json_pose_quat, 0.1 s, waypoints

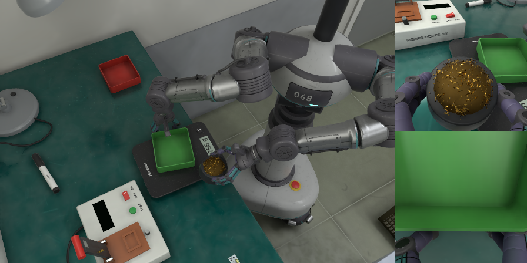R 265 -353 13, 0 0 -100, 55 -83 0, 29, tips 0 -21 96, 8 20 97, -8 19 96. L 377 -182 96, 31 -78 -54, -93 -36 -1, 59, tips 0 37 96, 8 -33 97, -8 -35 97. Camera 763 -118 844, -53 -15 -84, -28 96 1
{"right": {"position": [0.265, -0.353, 0.013], "rotation": [0.000, -0.957, -0.289, 0.002], "gripper": 0.029, "thumb": [0.000, -0.021, 0.096], "index": [0.008, 0.020, 0.097], "middle": [-0.008, 0.019, 0.096]}, "left": {"position": [0.377, -0.182, 0.096], "rotation": [0.268, 0.724, -0.497, 0.397], "gripper": 0.059, "thumb": [0.000, 0.037, 0.096], "index": [0.008, -0.033, 0.097], "middle": [-0.008, -0.035, 0.097]}}

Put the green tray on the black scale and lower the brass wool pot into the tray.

{"right": {"position": [0.281, -0.336, 0.012], "rotation": [0.000, -0.957, -0.290, 0.002], "gripper": 0.028, "thumb": [0.000, -0.022, 0.096], "index": [0.008, 0.017, 0.097]}, "left": {"position": [0.377, -0.181, 0.096], "rotation": [0.268, 0.724, -0.495, 0.399], "gripper": 0.045, "thumb": [0.000, 0.005, 0.090], "index": [0.008, -0.008, 0.093], "middle": [-0.008, -0.009, 0.094]}}
